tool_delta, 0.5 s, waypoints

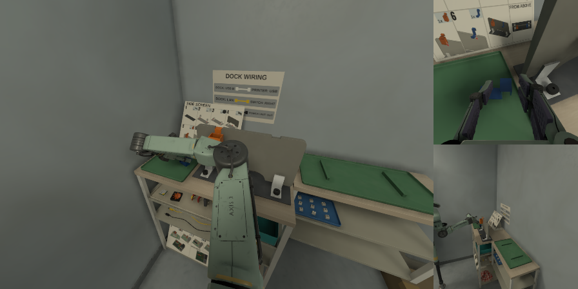R -164 432 620, 50 64 58, 76 0 -65, 50. Base. Head 7 30. Camera 1366, 0 51 86, 100 0 0

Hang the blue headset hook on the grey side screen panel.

R488500526500500500500 B500500500
